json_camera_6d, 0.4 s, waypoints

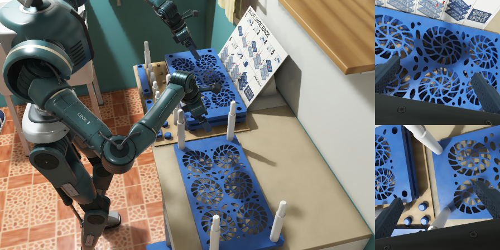R 52 -34 1319, 31 46 83, 30 78 -54, 110. L 34 -311 1632, 53 68 50, 10 53 -84, 110. Base. Camera 1086, -1 -73 -69
{"right": {"position": [0.052, -0.034, 1.319], "rotation": [0.901, -0.420, -0.109, 0.300, 0.784, -0.544], "gripper": 0.110}, "left": {"position": [0.034, -0.311, 1.632], "rotation": [0.840, -0.498, -0.217, 0.100, 0.534, -0.840], "gripper": 0.110}, "base": [0.000, 0.000, 0.000]}

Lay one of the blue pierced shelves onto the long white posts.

{"right": {"position": [0.048, -0.107, 1.465], "rotation": [0.959, -0.283, -0.030, 0.228, 0.830, -0.509], "gripper": 0.110}, "left": {"position": [0.072, -0.384, 1.762], "rotation": [0.815, -0.570, -0.107, 0.214, 0.467, -0.858], "gripper": 0.110}, "base": [0.000, 0.000, 0.000]}
